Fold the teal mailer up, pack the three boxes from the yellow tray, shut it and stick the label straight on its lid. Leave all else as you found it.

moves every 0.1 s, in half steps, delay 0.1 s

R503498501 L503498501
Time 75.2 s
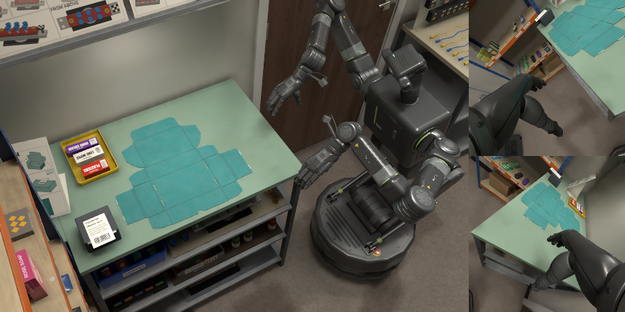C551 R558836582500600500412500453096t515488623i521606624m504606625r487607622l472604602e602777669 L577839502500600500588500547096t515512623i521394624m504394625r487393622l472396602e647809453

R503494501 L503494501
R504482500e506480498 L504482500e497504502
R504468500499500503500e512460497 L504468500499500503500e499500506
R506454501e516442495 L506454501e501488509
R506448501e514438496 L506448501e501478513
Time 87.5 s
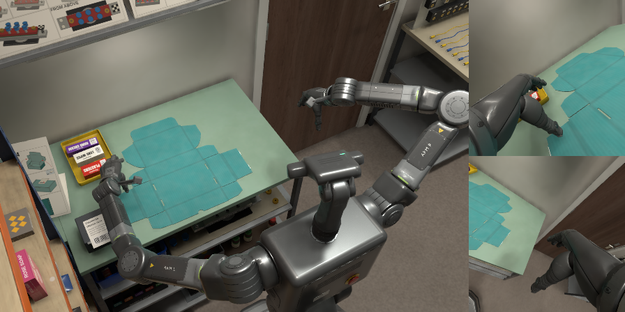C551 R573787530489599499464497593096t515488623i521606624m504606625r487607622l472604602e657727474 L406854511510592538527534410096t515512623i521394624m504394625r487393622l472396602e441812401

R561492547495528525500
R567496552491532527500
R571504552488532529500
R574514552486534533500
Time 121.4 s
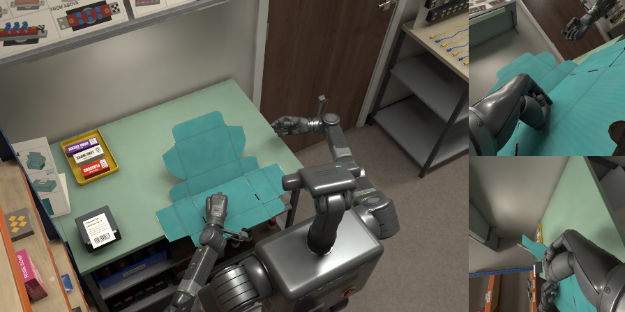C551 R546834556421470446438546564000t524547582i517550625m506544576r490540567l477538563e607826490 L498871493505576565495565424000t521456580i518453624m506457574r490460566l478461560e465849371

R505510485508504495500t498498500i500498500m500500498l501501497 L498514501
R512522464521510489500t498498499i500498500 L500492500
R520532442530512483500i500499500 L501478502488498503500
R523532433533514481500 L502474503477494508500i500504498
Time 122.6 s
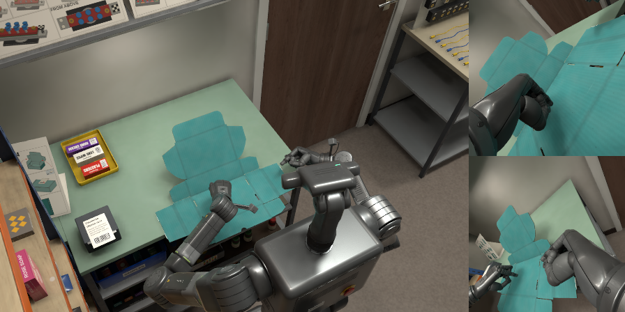C551 R554851518410524464468518593000t521544580i517547624m506544574r490540566l478539560e634853441 L497865494484597519497519402000t521456580i518455624m506457574r490460566l478461560e457837399

R500512367526510488500 L497494502479512504500
R498512368525508487500 L494498502491524497500i500498501
R494516373523508488500 L492500503499534491500
R485524377518506491500 L491500504504538488500
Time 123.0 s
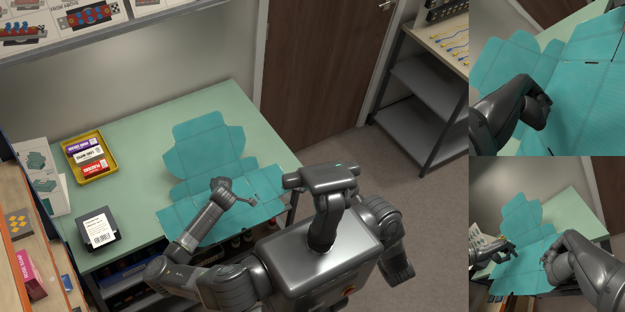C551 R554854493410537476475504597000t521544580i517547624m506544574r490540566l478539560e639853414 L497864494486598512484510402000t521456580i517452625m506457574r490460566l478461560e454833401

R473538384511504495500e505472382 L492500503505538485500
R461550394505502497500e513468413 L492502503505538485500
R452564407e523470447 L493504504503538486500
R447572418e510480463 L493502507503540486500
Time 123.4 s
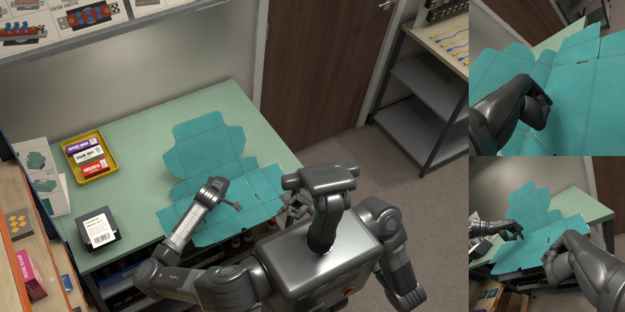C551 R547863473411541480478500598000t521544580i517547624m506544574r490540566l478539560e641847395 L496865495498599517460515409000t521456580i518453624m506457574r490460566l478461560e448828398

R442582432e501492487 L493502507503538486500
R437590446e493508512 L492502505505538485500
R431594463e481522529 L493512504504536488500
R427592478e461532535 L494526506502530489500
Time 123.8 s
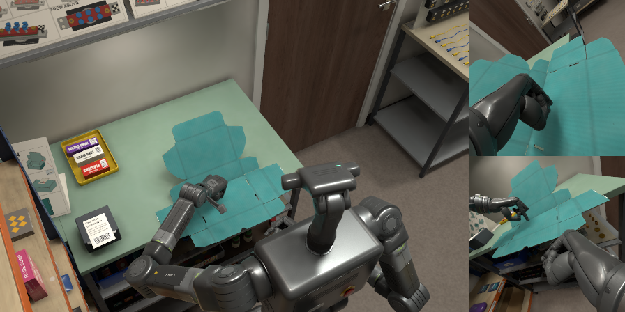C551 R535880461411541480478500597000t521544580i517547624m506544574r490540566l478539560e640848396 L495865496511598518440521423000t521456580i518453624m506457574r490460566l478461560e445823398

R419572504e434540535 L496534505502522492500
R412546537e409544537 L499532503
R426520552e414536529 L500520500
R458506534e446518516 L500512500
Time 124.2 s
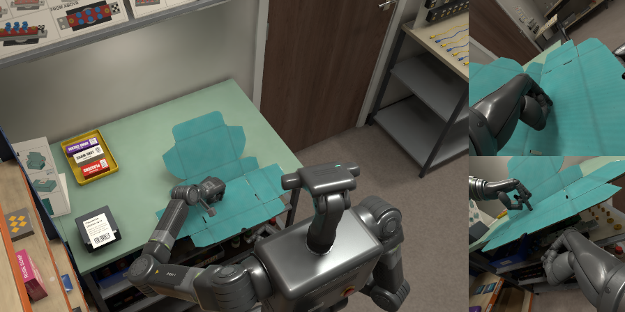C551 R519890466411540479477500597000t521544580i517547624m506544574r490540566l478539560e626855403 L495870497517597518434525429000t521456580i518454624m506457574r490460566l478461560e446825399

Re479504501 Li499498501
hold
Li499497501
hold
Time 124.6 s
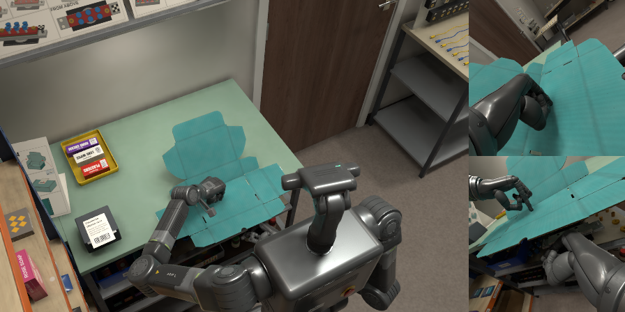C551 R518891467411541479477500597000t521544580i517547624m506544574r490540566l478539560e624856403 L495870497517597518434525429000t521456580i517454624m506457574r490460566l478461560e446825399

R499500503
R501498502 Li499496501
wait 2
R501500502 L500512500
Li499495502
hold
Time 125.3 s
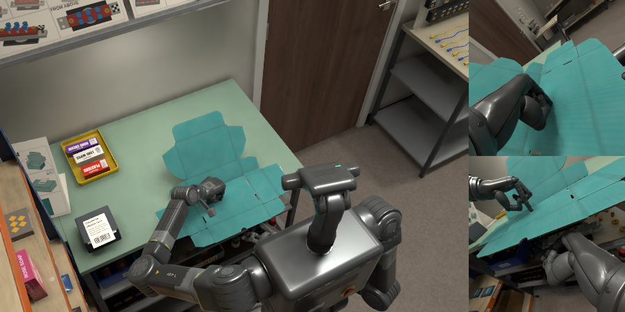C551 R518891467411541479478500597000t521544580i517547624m506544574r490540566l478539560e624856403 L495870497517597518434525429000t521456580i518454624m506457574r490460566l478461560e446825399

hold
L500518500i499495502
L498520501i499496501
hold
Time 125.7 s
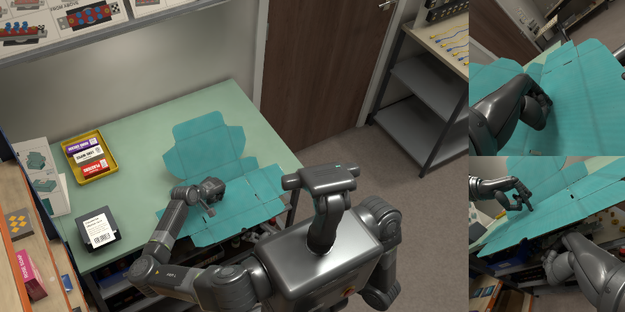C551 R518891467411541479477500597000t521544580i517547624m506544574r490540566l478539560e624856403 L495870497517597519434525429000t521456580i517454624m506457574r490460566l478461560e446825399

Li499494502
hold
hold
Li498493502
R502486499 L500522500i498493502
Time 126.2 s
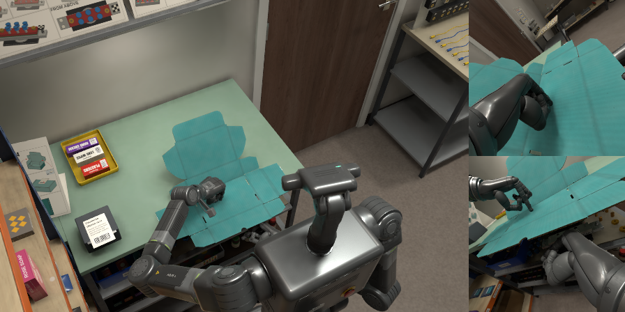C551 R518891467411541479477500597000t521544580i517547624m506544574r490540566l478539560e624856403 L495870497517597519434525429000t521456580i518454624m506457574r490460566l478461560e446825399

R506462491e500492471 L498524501
R509442485502498499500e510490467 Li498492502
R511434484507496496500e522490479 L497524499
R510432489515490493500e529494500
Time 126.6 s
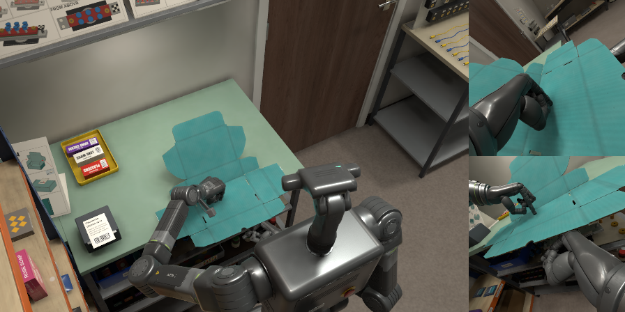C551 R520883464411541479477499597000t521544580i517547624m506544574r490540566l478539560e625854398 L495870497517597519434526429000t521456580i517454624m506457574r490460566l478461560e446825399

R507430500523484488500e534498528 Li498491503
R504432514528478484500e535504558 L502524499
R500432526531476482500e528508577
R498436537531476482500m500500501e518510588 L504528495i499495501
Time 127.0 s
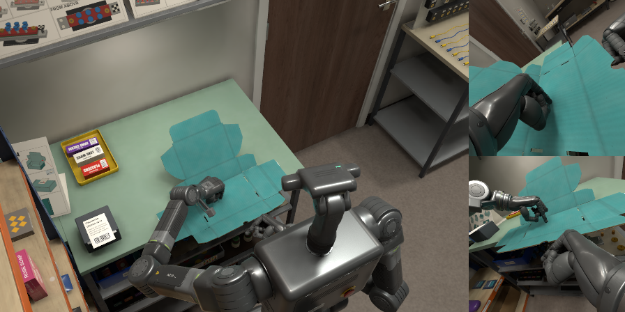C551 R522871464417552477466488593000t521544580i517547624m506543574r490540566l478539560e631855406 L494870497517597520435526429000t521456580i516447626m506457574r490460566l478461560e446825399

R496442545531476482500e509510596
R494452554534476483500 Li499497501
R493458559534476483500 Li499499500
R491468560531476482500
